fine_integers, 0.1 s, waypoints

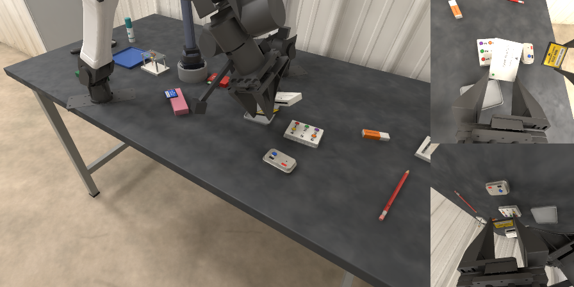R 416 59 123, 15 55 -82, -84 -37 -39, 42. L 324 135 99, 62 28 -73, 43 -90 1, 49. Camera 804 -150 442, -70 20 -68, 27 96 0
41614,5929,12326,-22045,12893,2110,4190,32402,13517,9945,-27265,-6172,-10726,4896

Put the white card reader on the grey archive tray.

40548,7287,12166,-22346,12419,2208,3209,32461,13552,9905,-27262,-6217,-10675,3936
